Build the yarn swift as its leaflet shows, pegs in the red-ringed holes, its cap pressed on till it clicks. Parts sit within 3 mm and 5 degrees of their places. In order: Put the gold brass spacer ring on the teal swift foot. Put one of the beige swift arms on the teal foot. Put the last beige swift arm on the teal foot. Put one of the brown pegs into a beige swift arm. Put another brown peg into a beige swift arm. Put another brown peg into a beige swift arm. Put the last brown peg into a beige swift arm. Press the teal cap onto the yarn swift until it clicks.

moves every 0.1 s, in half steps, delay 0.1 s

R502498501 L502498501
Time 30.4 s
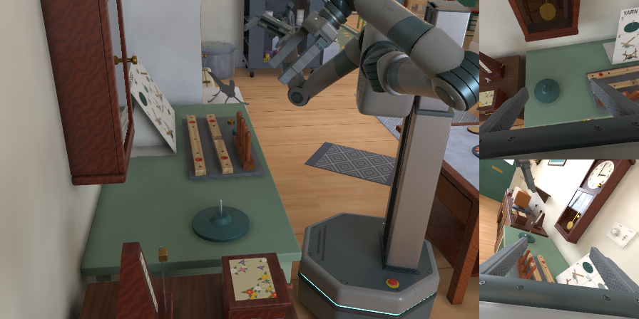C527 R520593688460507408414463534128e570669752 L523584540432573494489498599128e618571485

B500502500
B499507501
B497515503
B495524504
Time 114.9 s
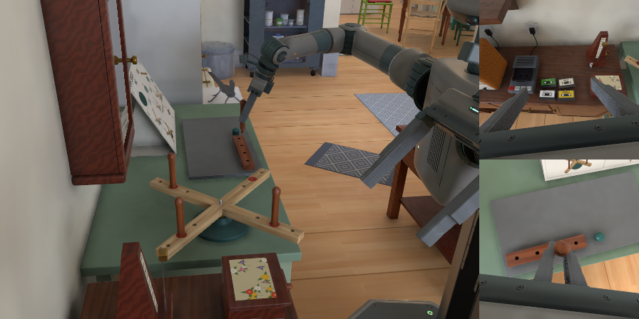C527 R503651622463592509523500597016e598589665 L552584382434573483472498596128e654571343

R532472364
R532474364
R532474364
R532476364e407466441
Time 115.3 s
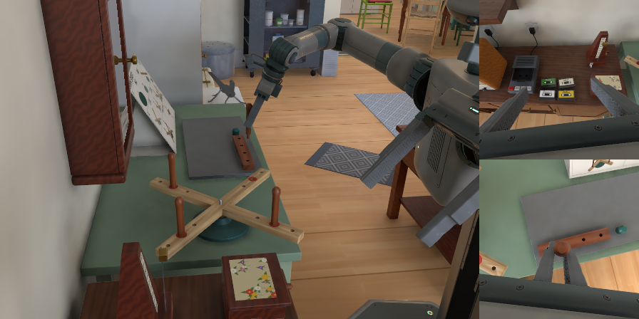C527 R508646600463592509523500597016e586584660 L552584382434573483472498596128e654571343

R532478364e402464432
R530480365e400460422
R531486362e397464411
R532492364e396468400
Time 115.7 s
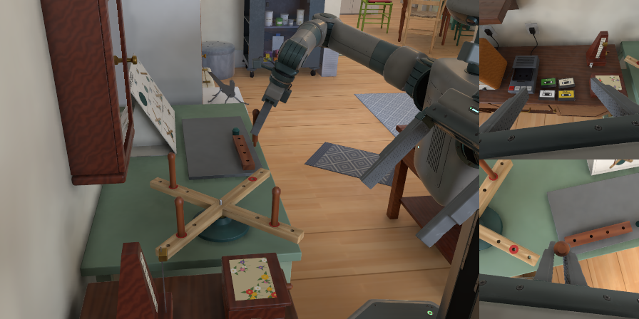C527 R513642574463593509523500597016e566577646 L552584382434573483472498596128e654571343

R531506368e399480396
R527518380e408492397
R522528406e429502415
R517528436
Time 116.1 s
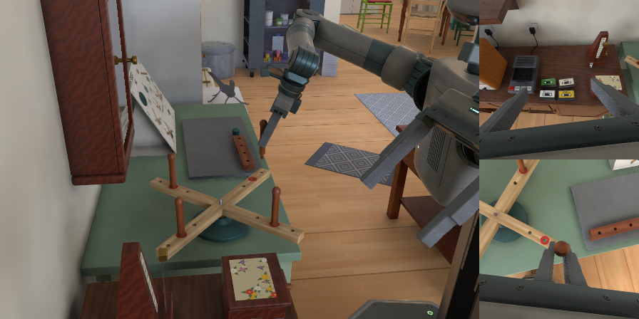C527 R517643554463593509523500597016e553574632 L552584382434573483472498596128e654571343

R510520466
hold
hold
hold
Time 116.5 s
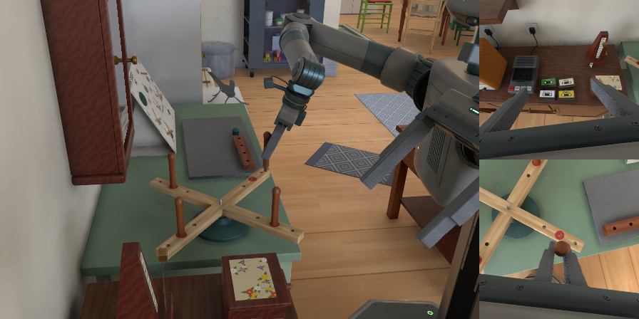C527 R519647546463593508523500597016e547575624 L551584382434573483472498596128e654571343

hold
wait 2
R501500504
hold
hold
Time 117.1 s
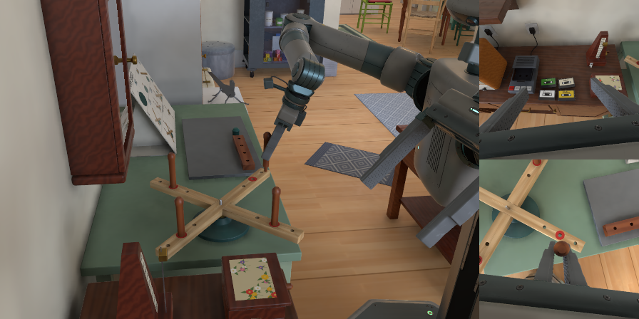C527 R519647546463593508522500597016e547575624 L552584382434573483472498596128e654571343

R503498503
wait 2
R483506506
R466514511
R452526514
